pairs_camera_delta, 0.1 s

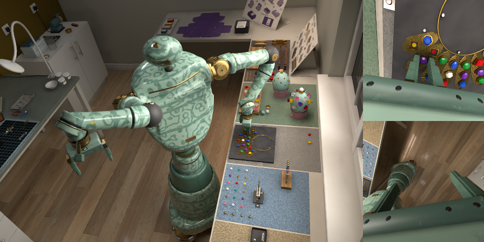R -313 155 1106, 16 71 68, -89 41 -21, 110. L 402 59 1846, 20 72 67, -26 70 -67, 18. Base. Camera 1397, -16 -71 -68

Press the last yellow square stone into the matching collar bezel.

R: position x=+0 y=+0 z=+0 | L: position x=+0 y=+0 z=-1 rotation rx=-0.1 ry=+0.0 rz=+0.0 grip=+11 | base forward=+0 left=+0 turn_left=+0.0
